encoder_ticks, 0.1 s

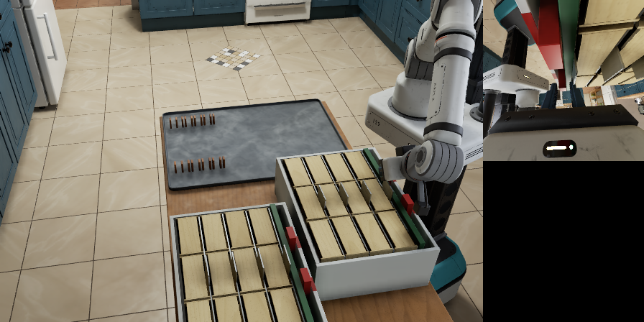R joints -42 42 85 -18 97 -20, 451 263 147, -28 -68 -68, 93 -38 0, 24. Torso joints 504. Base. Camera 1212 848 876, -41 -67 -62, -85 53 0
1565,2520,3014,1839,3157,1817,24,504,0,0,2048

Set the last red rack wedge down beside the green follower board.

1560,2519,2970,1840,3201,1807,40,504,0,0,2048
